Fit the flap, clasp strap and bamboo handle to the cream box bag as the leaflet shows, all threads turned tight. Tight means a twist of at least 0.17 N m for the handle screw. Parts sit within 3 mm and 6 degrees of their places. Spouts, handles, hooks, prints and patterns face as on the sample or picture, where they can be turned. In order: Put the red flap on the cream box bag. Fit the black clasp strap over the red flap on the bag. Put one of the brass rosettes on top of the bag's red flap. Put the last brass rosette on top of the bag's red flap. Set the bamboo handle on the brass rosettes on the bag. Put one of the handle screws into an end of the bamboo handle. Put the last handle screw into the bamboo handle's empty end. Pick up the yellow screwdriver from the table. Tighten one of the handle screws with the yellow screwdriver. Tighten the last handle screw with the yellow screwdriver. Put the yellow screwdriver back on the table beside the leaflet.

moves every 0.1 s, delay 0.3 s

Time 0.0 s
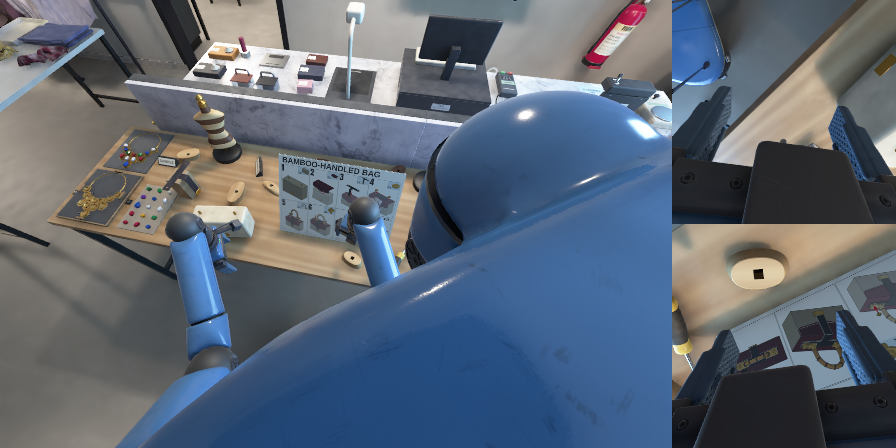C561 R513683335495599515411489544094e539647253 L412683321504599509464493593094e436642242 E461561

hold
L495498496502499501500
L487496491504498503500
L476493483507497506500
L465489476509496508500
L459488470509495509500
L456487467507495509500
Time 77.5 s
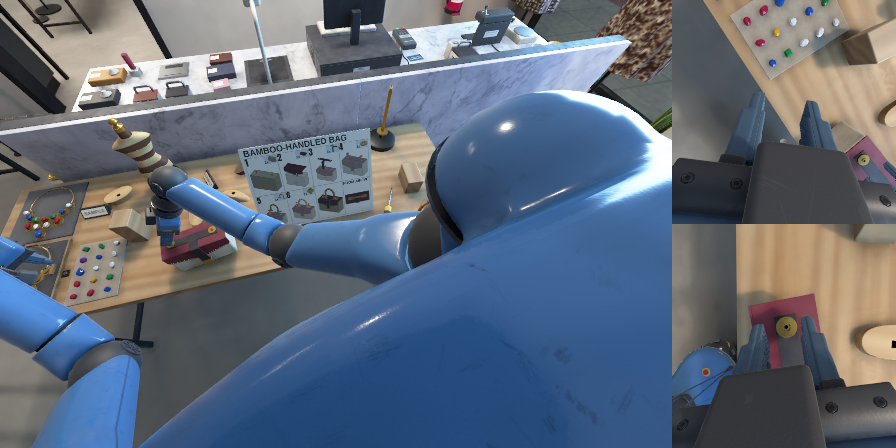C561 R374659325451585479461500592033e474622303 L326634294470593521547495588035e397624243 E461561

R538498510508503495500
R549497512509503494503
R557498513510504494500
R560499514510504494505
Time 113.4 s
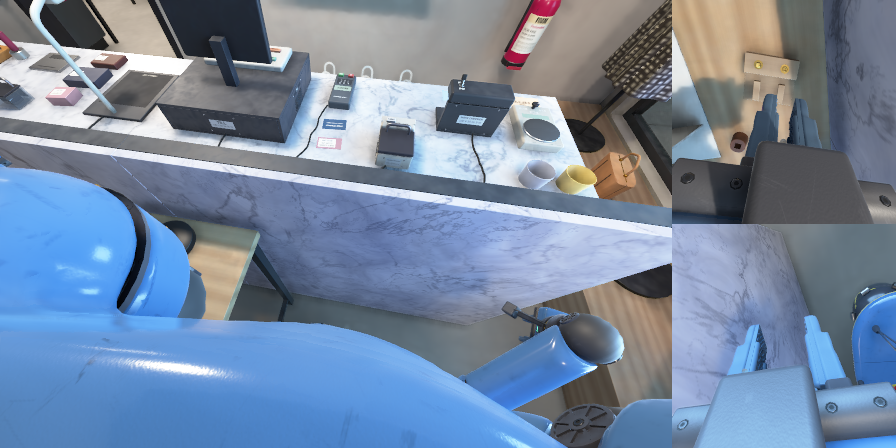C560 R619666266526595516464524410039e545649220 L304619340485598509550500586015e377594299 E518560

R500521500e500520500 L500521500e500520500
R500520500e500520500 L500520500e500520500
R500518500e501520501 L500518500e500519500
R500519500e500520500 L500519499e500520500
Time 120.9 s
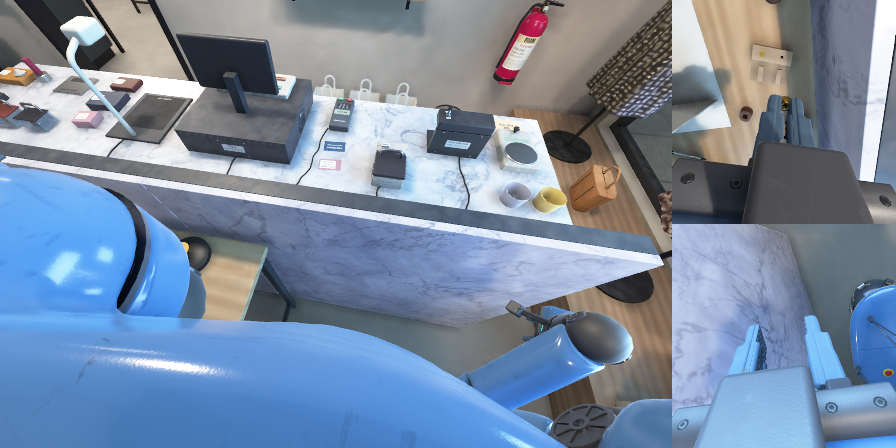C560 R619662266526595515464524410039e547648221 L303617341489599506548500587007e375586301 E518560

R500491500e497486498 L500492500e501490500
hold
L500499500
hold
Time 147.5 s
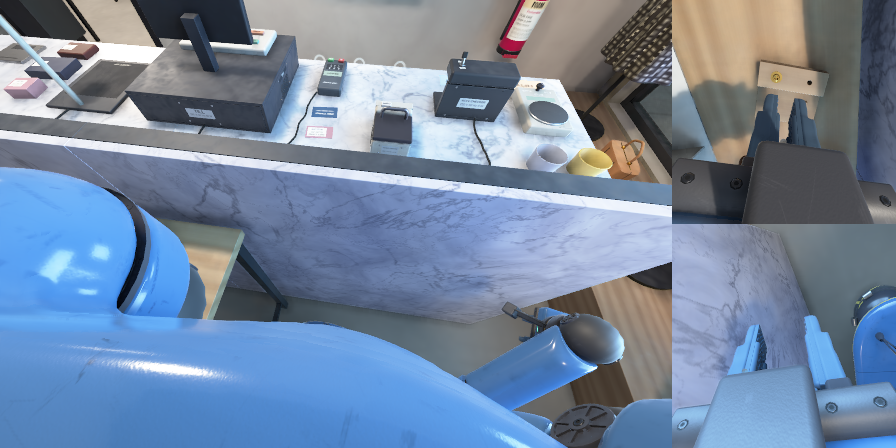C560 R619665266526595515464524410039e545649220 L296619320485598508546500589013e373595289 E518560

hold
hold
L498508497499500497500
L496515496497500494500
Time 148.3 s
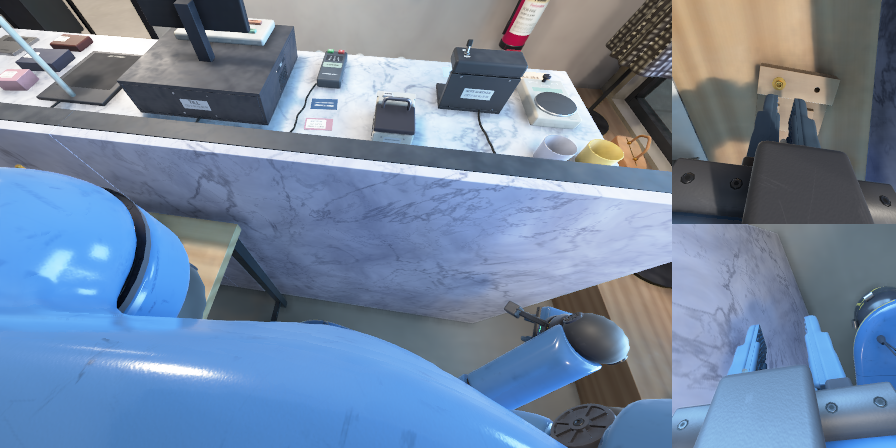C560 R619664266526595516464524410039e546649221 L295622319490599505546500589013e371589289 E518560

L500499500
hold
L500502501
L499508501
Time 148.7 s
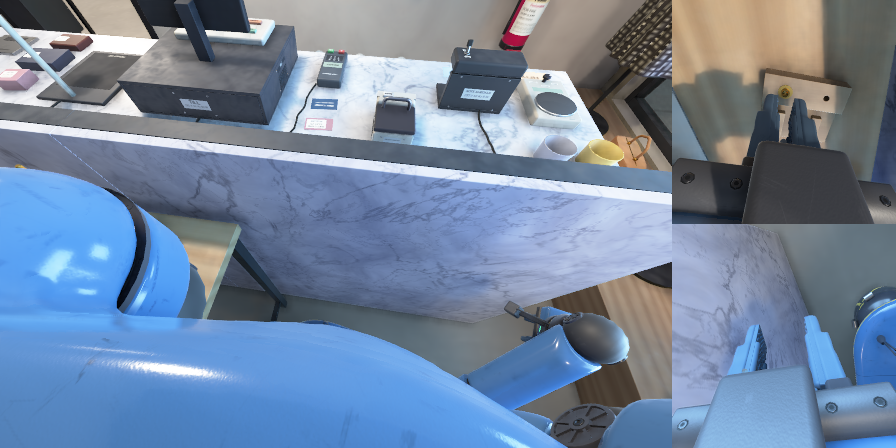C560 R619664266526595516464524410039e546649221 L294624318494600504546500589013e370587289 E518560

L499513501499500500500
L499513501
L499510501
L500506500
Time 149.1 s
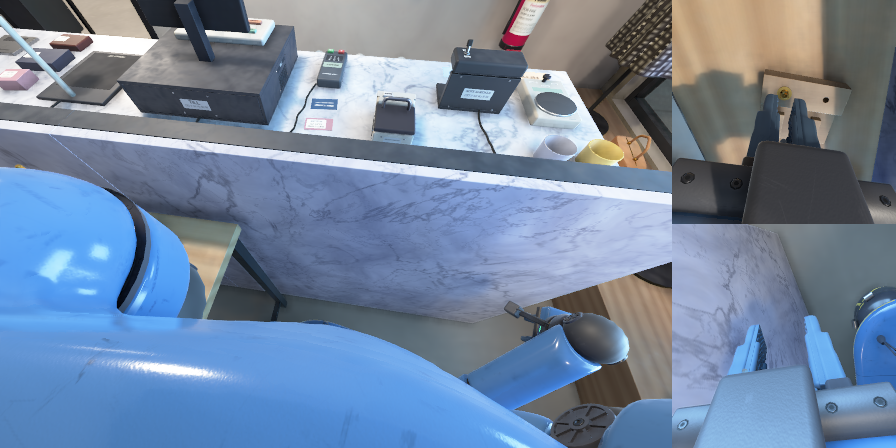C560 R619664266526595516464524410039e546649221 L294627319494600503546500589013e370587289 E518560

hold
hold
L500501500500500500487
hold
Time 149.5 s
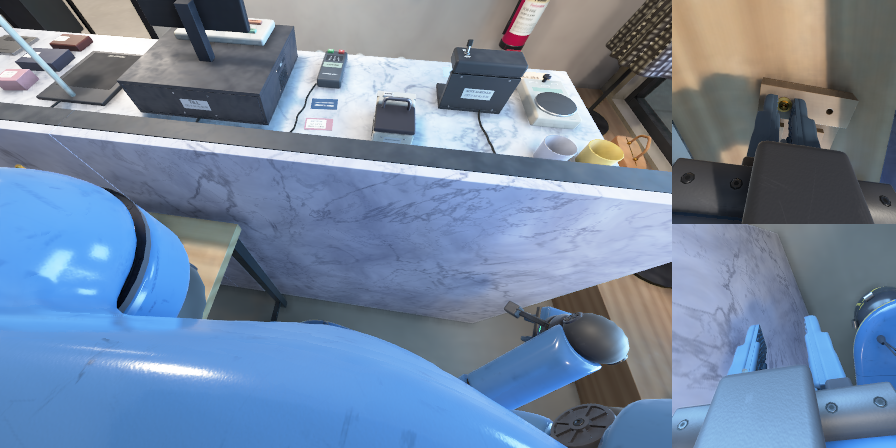C560 R619664266526595516464524410039e546649221 L293630319494600503546500589013e370588289 E518560

hold
hold
hold
hold
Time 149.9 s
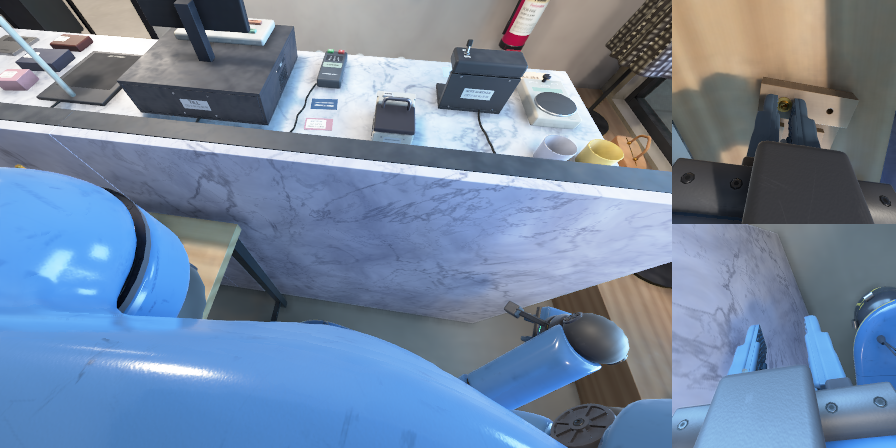C560 R619664266526595516464524410039e546649221 L293630319494600503546500589008e370588290 E518560

L500496500
L500489500
L499482500501500502500
L499479500502500503500
L500482500502500503500
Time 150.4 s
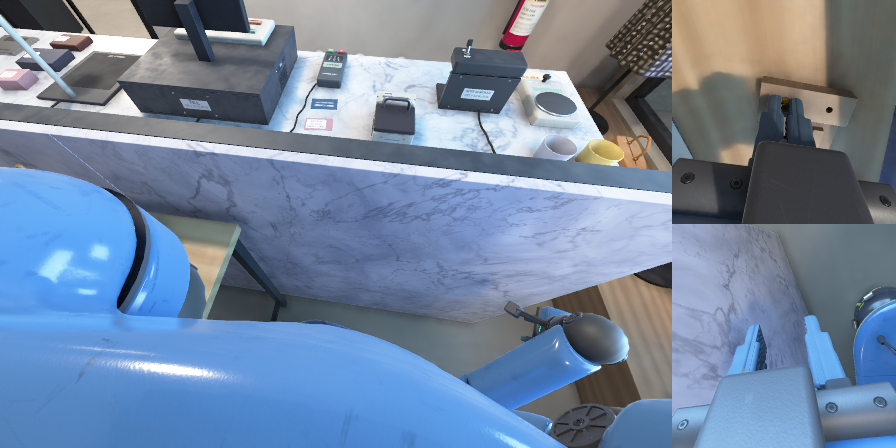C560 R619664266526595515464524410039e546649221 L294628319494600503546500589007e370587290 E518560

L500486500501500502500
L499493500
hold
hold
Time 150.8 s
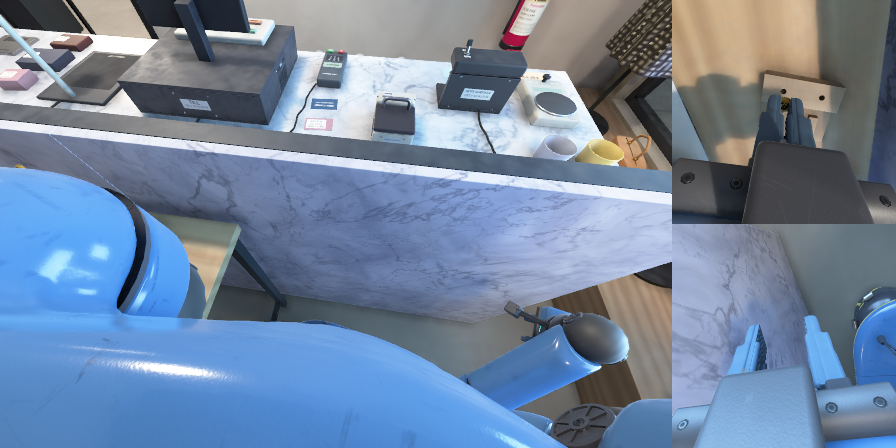C560 R619664266526595516464524410039e546649221 L293620319490599505546500589007e370588289 E518560

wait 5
L500499499
hold
hold
hold
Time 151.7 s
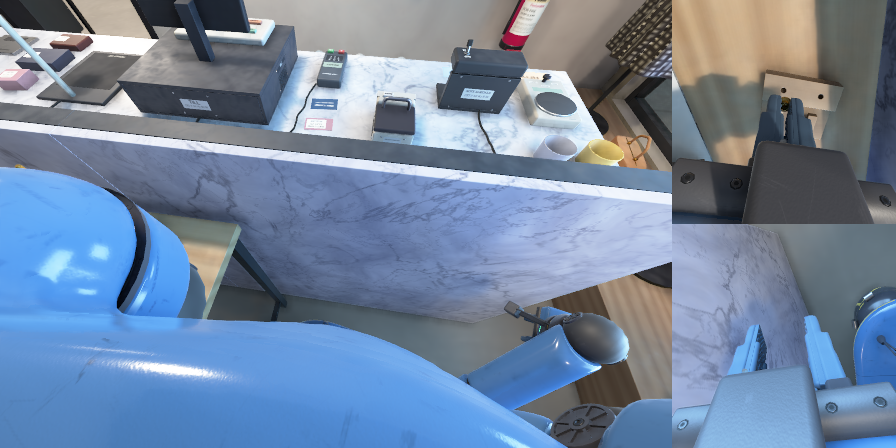C560 R619664266526595516464524410039e546649221 L293620319490599505546500589007e370587289 E518560

R500499500 L500499500
R500496500e500497500 L500496500e501499500
R500492500e500492500 L501492500e501495500
R500489500e499488500 L500489500e501490500
R500486500e499484499 L500485500e500486500
R500482500e500481500 L500481500e500482500
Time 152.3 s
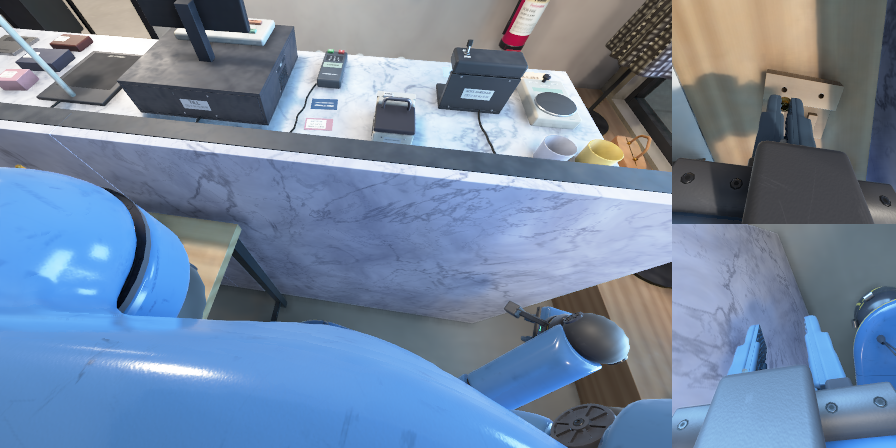C560 R619664266526595516464524410039e546649221 L293619319489599505546500589007e370587289 E518560

R500478500e501480501 L500478500e500480500
R500475500e503480502 L500475500e500479500
R500476499e502480501 L500476500e500479500
R500479499e500480500 L500479500e500481500
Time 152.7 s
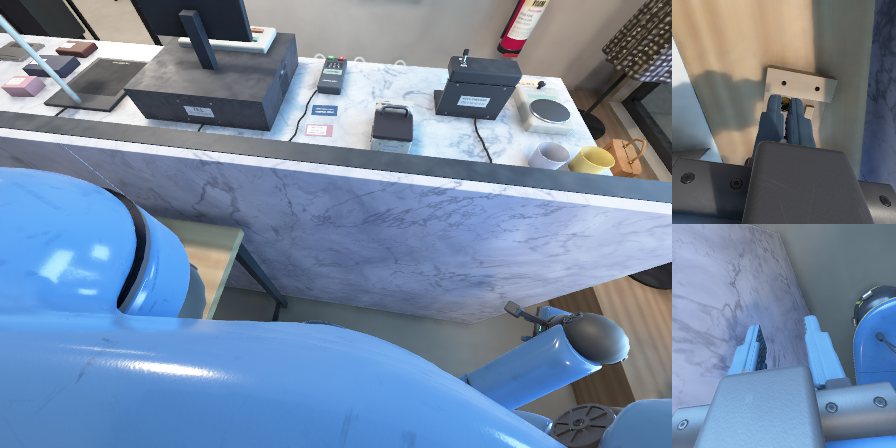C560 R619664266526595516464524410039e546648221 L293619319490599505546500589007e370586289 E518560

R500481500e499480500 L500481500e500482499
R500481500e500480500 L500481500e500482499
R500480500e500480500 L500480500e500481500
R500481500e500480500 L500481500e500482499
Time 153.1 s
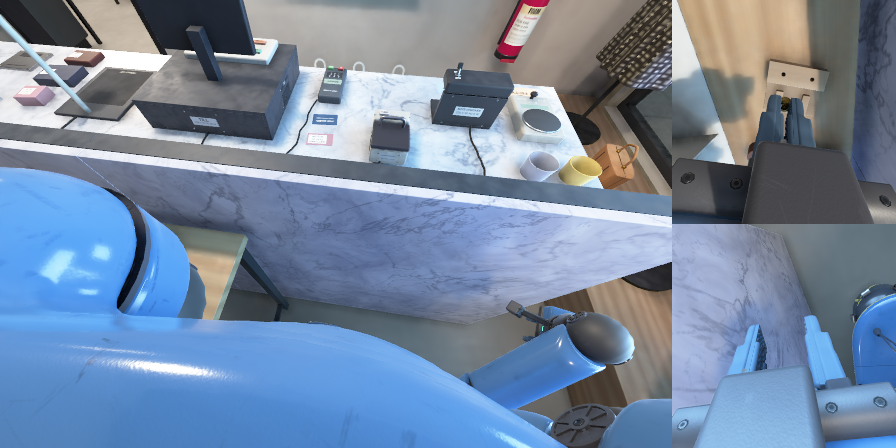C560 R619662266526595516464524410039e547648221 L293618319489599505546500589007e370585289 E518560

R500482500e499480500 L500481500e500482499
R500480500e500480500 L500480500e500482499
R500480500e500480500 L500480500e500481499
R500481500e500480500 L500481500e500482499
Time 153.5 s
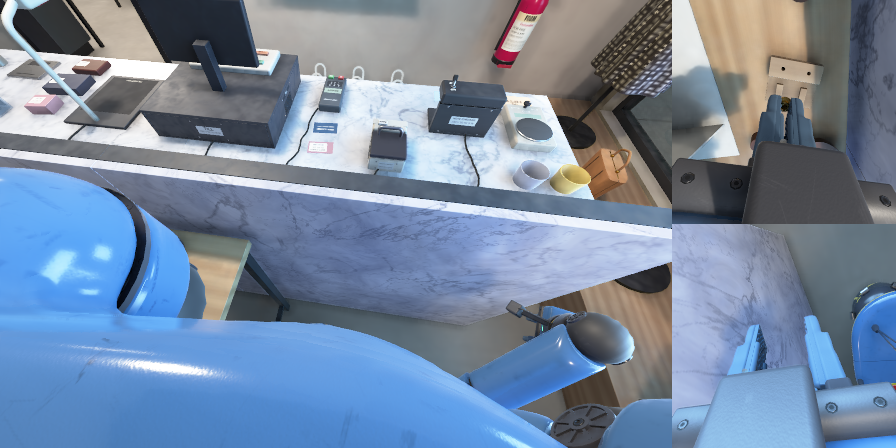C560 R619662266526595515464524410039e547648221 L293618319490599505546500589007e370585289 E518560

R500481500e500480500 L500481500e500482499
R500481500e500480500 L500480500e500482499
R501481500e500480500 L500480500e500482499
R500479500e500480500 L500479500e500481500
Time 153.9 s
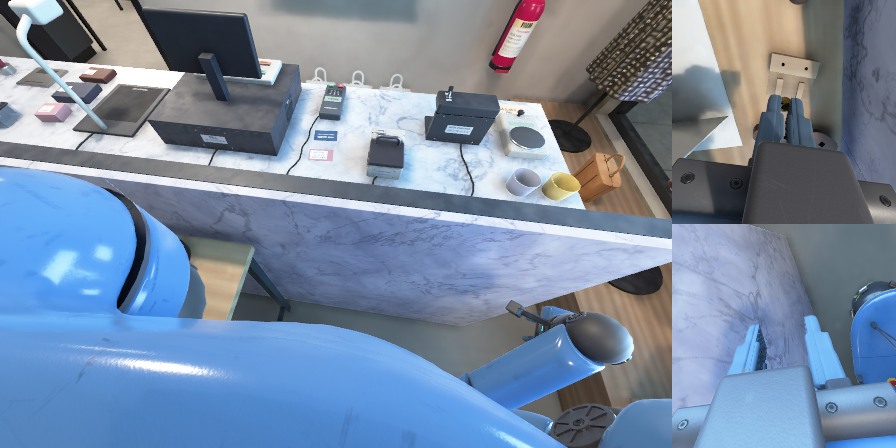C560 R619662266526595515464524410039e547648221 L293618319490599505546500589007e370585289 E518560

R500479500e500480500 L500480500e500481499
R500481500e500480500 L500480499e500481499
R500482500e499480500 L500481499e500482499
R500480500e500480500 L500480500e500481500
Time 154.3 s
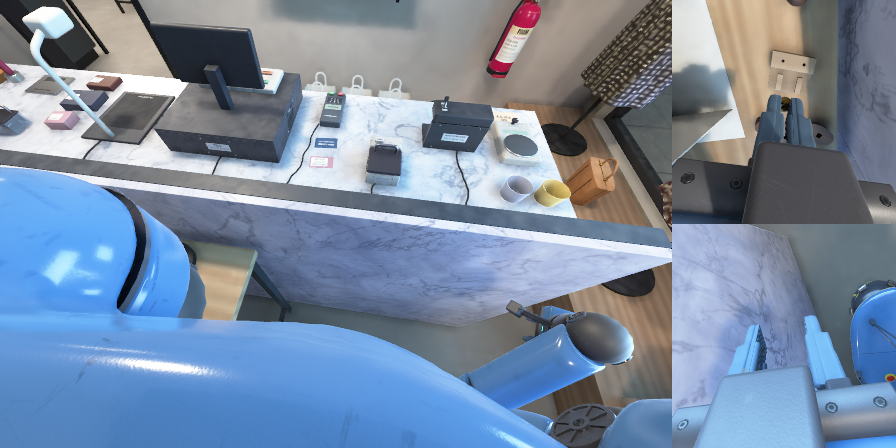C560 R619662266526595516464524410039e547648221 L293618319489599505546500589007e370585289 E518560

R500480500e500480500 L500480500e500481500
R501480500e500480500 L500479500e500481500
R500481499e499480500 L500481500e500482500
R500481499e499480500 L500481500e500482500
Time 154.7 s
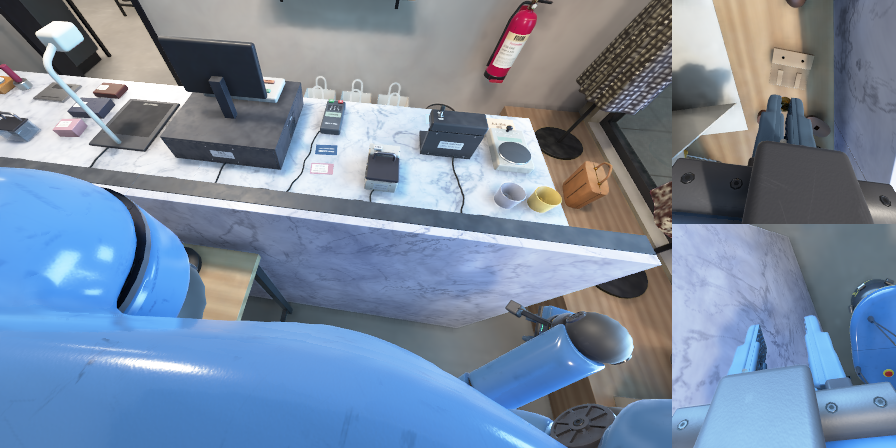C560 R619662266526595516464524410039e547650221 L293618319490599505546500589007e370586289 E518560

R500481500e500480500 L500481500e500482500
R500480500e500480500 L500480500e500481500
R500480500e500480500 L500480500e500481500
R500480500e500480500 L500480500e500481500
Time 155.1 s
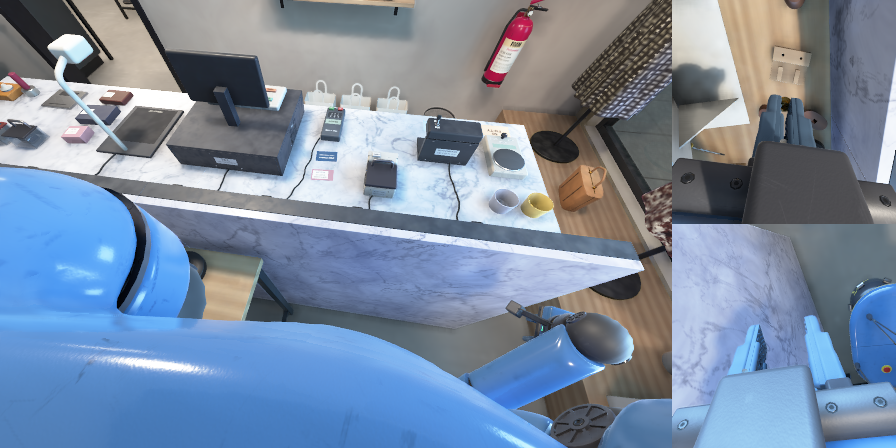C560 R619662266526595516464524410039e547649221 L293618319490599505546500589007e370587289 E518560

R500481500e500480500 L500480500e500481500
R500481500e500480500 L500481500e500482500
R500481500e500480500 L500481500e500482499
R500483500e498480499 L500483500e501483499
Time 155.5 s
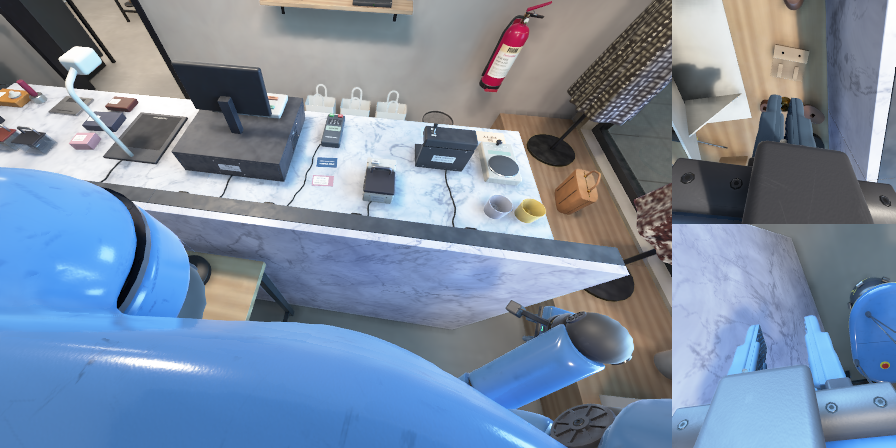C560 R619662266526595516464524410039e547648221 L293618319490599505546500589007e370585289 E518560

R500487500e496480498 L500487500e501485499
R500491500e497486498 L500491500e501490499
R500495500e499494500 L500495500
hold
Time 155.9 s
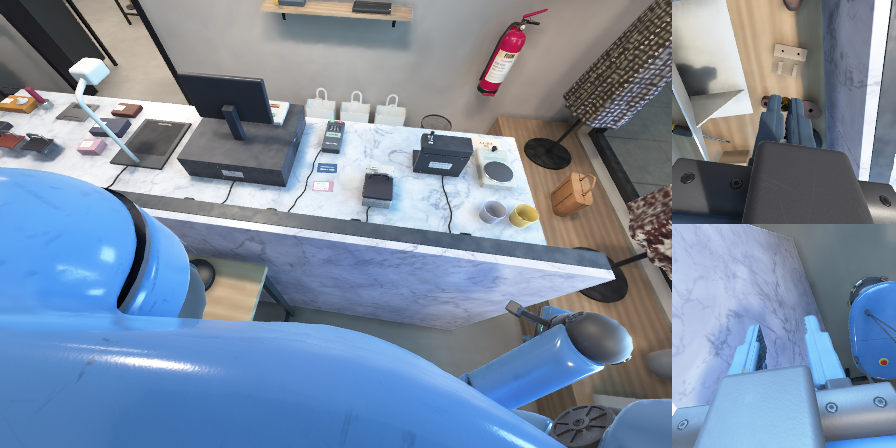C560 R619664266526595516464524410039e546649221 L293619319489599505546500589007e370587289 E518560

L500498500
R501499500
hold
hold
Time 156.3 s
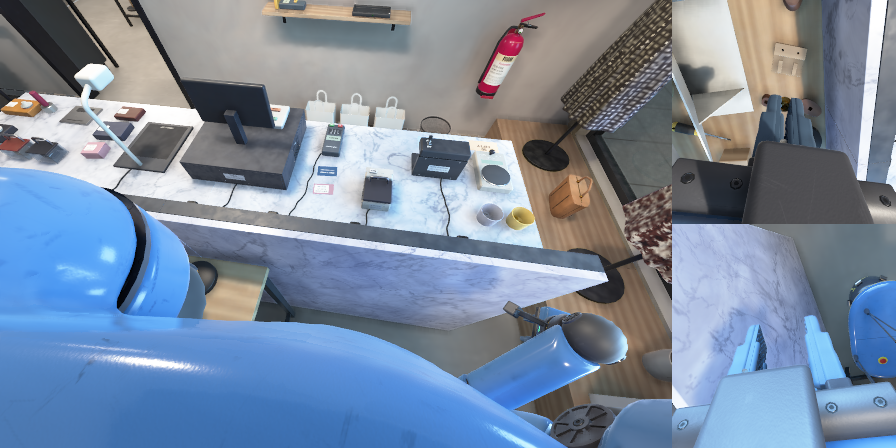C560 R619664266526595515464524410039e546649221 L293620319490599505546500589007e370587289 E518560

B498499500
B493498500
B487496500
B479494500
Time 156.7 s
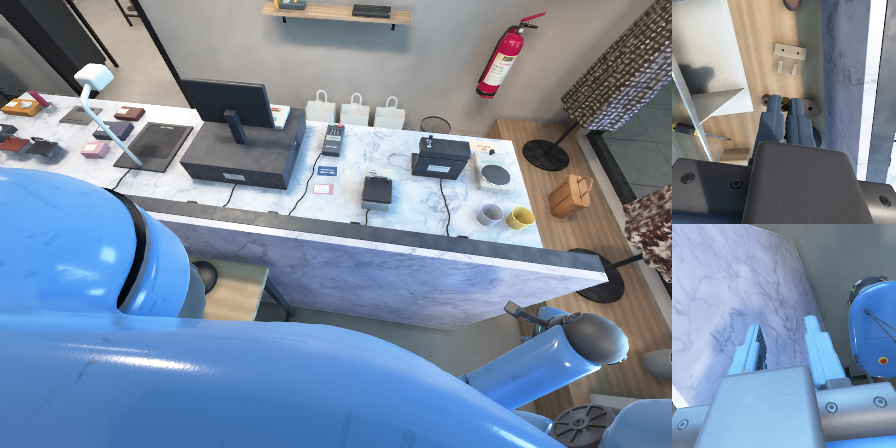C560 R619664266526595515464524410039e546649221 L293620319490599505546500589007e370587289 E518560

B472492501
B465490501
B459488500
B453486500
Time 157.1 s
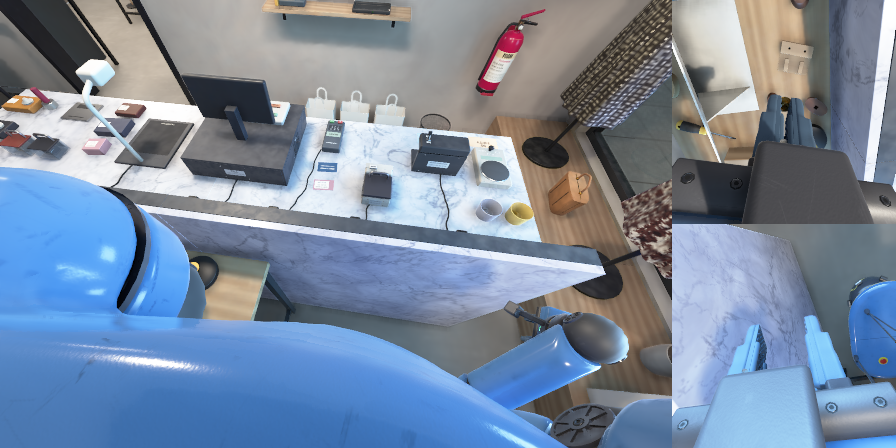C560 R619664265526595515464524410039e546649219 L293620318490599505546501589007e370587288 E518560

B448484501
B444483501
B440483500
B437482500
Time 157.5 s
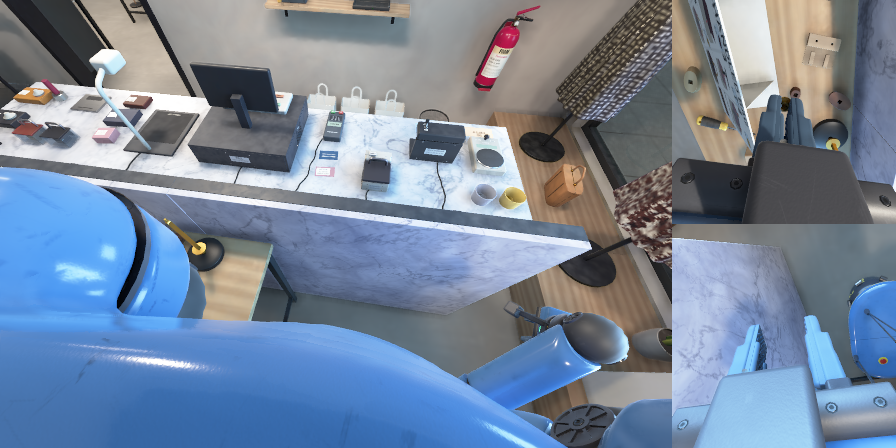C560 R619664266526595515464524410039e546649220 L293620319490599505546500589007e370587289 E518560

B434481501
B433480501
B433480501
B433480501
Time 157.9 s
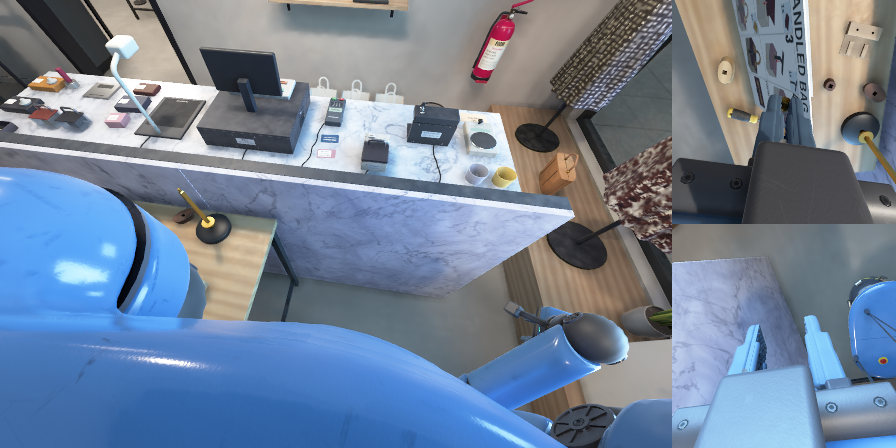C560 R619664266526595515464524410039e546649220 L293620319490599505546500589007e370587289 E518560

B433480501
B435481501
B438482501
B441483500
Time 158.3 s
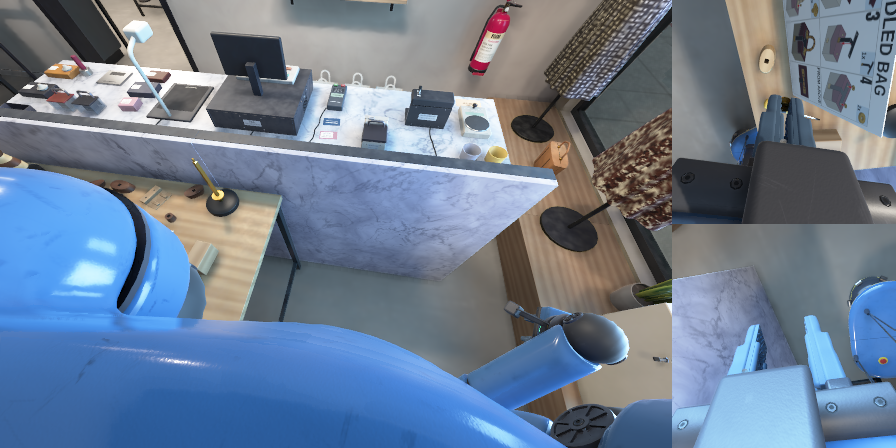C560 R619664266526595516464524410039e546649221 L293620319490599505546500589007e370587289 E518560

B445484500
B450485501
B455486501
B461488500
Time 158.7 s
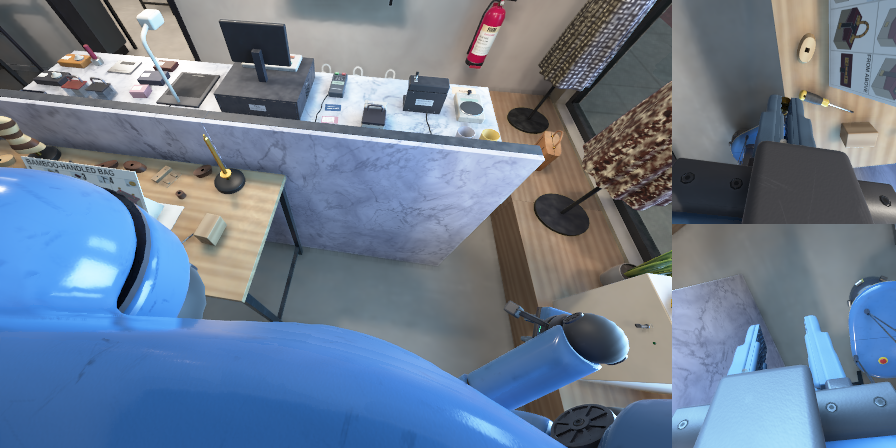C560 R619664266526595516464525410039e546649222 L293620319490599505546500589007e370587290 E518560

B467491500
B474493501
B481494500
B488496500
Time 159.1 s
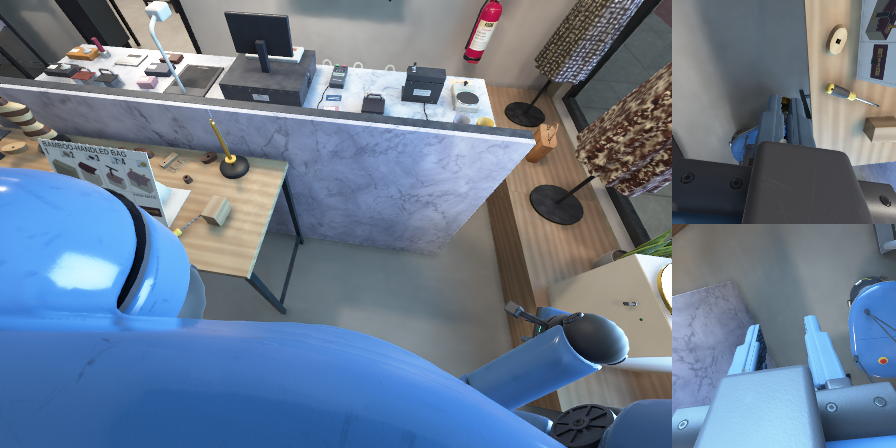C560 R619664266526595516464525410039e546649222 L293619319490599505546500589007e370587290 E518560

hold
B500502500
B501504500
B500507501
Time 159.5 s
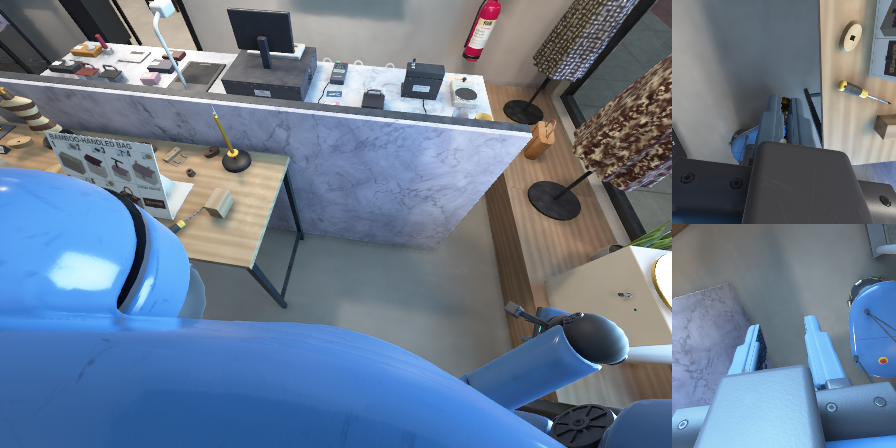C560 R619664266526595516464525410039e546649222 L293620319490599505546500589007e370587290 E518560

B499510502
B498513502
L498501498501500500500 B498516502
B499519502
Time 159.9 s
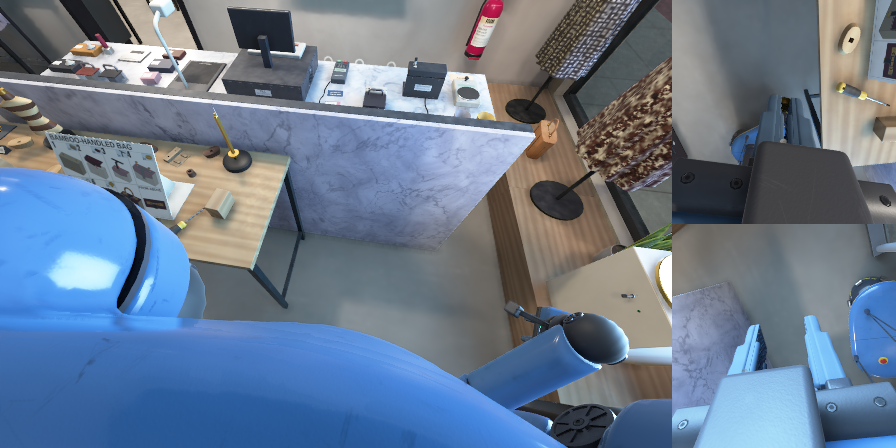C560 R619664266526595515464524410039e545649220 L293619319489599505546501589007e369587289 E518560

B499522503
B499524503
B499526504
B499529504
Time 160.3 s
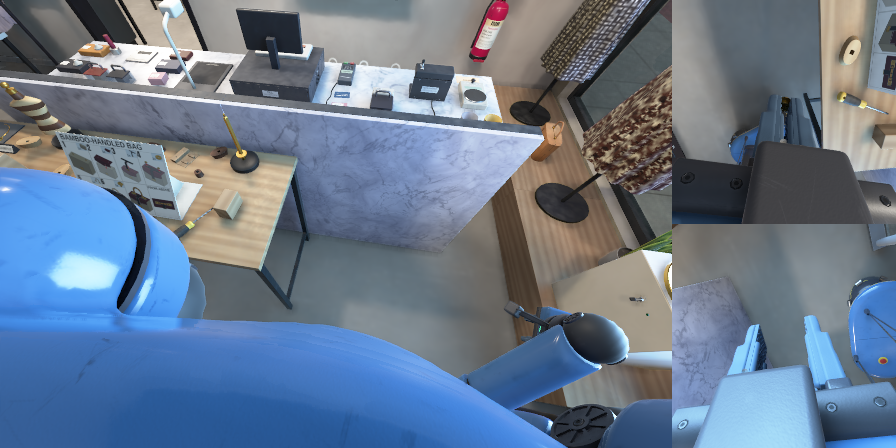C560 R619664266526595516464525410039e546649221 L293620319489599506546500589007e370588290 E518560

B498531504
B498534504
L499500499 B498536505
B498538505
